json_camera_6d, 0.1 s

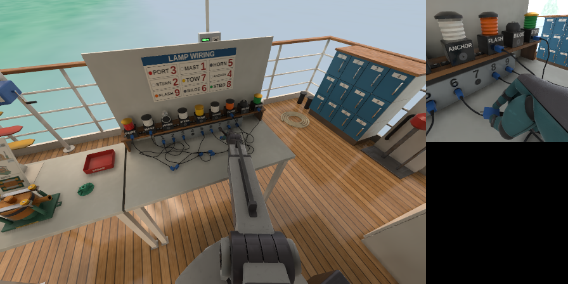R 69 -29 1091, -51 29 81, 59 -56 58, 0, tips 12 39 121, 16 63 122, 6 34 77, -8 28 65, -17 31 57. Base. Camera 836, 0 -71 -71
{"arm": {"position": [0.069, -0.029, 1.091], "rotation": [-0.624, -0.773, -0.117, 0.591, -0.564, 0.576], "gripper": 0.000, "thumb": [0.012, 0.039, 0.121], "index": [0.016, 0.063, 0.122], "middle": [0.006, 0.034, 0.077], "ring": [-0.008, 0.028, 0.065], "little": [-0.017, 0.031, 0.057]}, "base": [0.000, 0.000, 0.000]}

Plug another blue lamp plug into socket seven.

{"arm": {"position": [0.075, -0.049, 1.118], "rotation": [-0.488, -0.873, -0.013, 0.781, -0.443, 0.441], "gripper": 0.000, "thumb": [0.021, 0.076, 0.098], "index": [0.023, 0.025, 0.105], "middle": [0.007, 0.033, 0.074], "ring": [-0.008, 0.029, 0.063], "little": [-0.016, 0.031, 0.058]}, "base": [0.000, 0.000, 0.000]}
